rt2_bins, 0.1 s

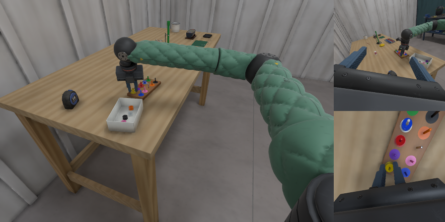R 832 -240 36, 24 -10 -97, -37 -93 0, 20. L 818 184 308, 24 -97 -7, -90 -19 -40, 110. Camera 139 -42 455, 69 -38 -62, -48 -88 0

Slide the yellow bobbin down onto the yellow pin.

0 128 128 127 128 128 128 254 128 128 128 128 128 128 0
